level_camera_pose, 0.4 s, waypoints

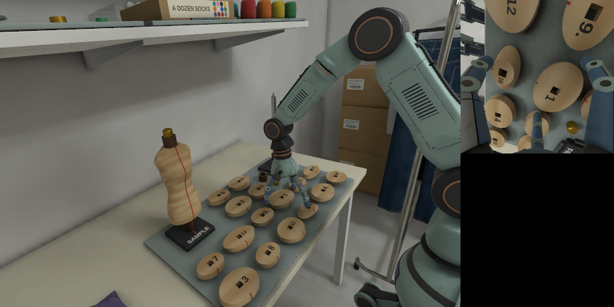R 153 508 706, 10 99 -14, -56 17 81, 142, tips 0 -79 146, 68 40 147, -68 40 147. Base. Camera 569, -4 41 91, 99 10 0
R538627427510599486444517581142t500500500i500500500m500500500 B500500500

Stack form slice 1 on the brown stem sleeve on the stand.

R538631427510599487445517582116t500514500i489493500m511493500
